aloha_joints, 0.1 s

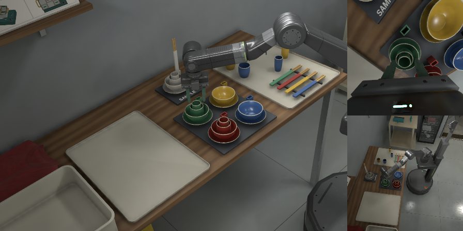R joints -36 69 29 0 82 87, 691 384 120, 0 0 -100, -77 -64 0, 51. Torso joints 470. Base. Camera -182 1431 1155, 54 -56 -63, -77 -63 -11
[-0.635, 1.211, 0.508, 0.001, 1.423, 1.514, 0.46, 0.470, 0.000, 0.000, 0.000]

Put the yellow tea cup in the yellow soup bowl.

[-0.596, 1.175, 0.554, 0.002, 1.413, 1.476, 0.67, 0.470, 0.000, 0.000, 0.000]
